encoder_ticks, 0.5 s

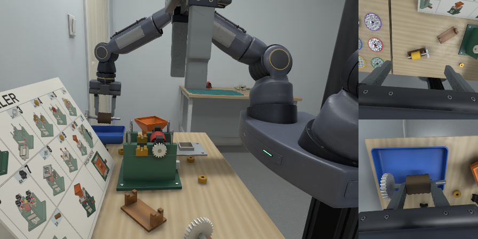R joints 1 61 -31 56 9 59 67, 630 -353 113, 6 0 -100, -100 -6 -6, 48. L joints -1 14 1 95 -21 73 8, 439 268 325, 0 0 -100, 0 -100 0, 110. Torso joints 529. Base. Camera 490 553 345, -16 -95 -27, -99 15 6
2056,2738,1698,2682,2154,2715,2810,48,2036,2204,2060,3127,1807,2882,2144,110,529,0,0,2048

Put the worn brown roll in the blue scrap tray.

2076,2763,1693,2650,2166,2714,2841,38,2036,2204,2060,3128,1807,2882,2145,110,529,0,0,2048
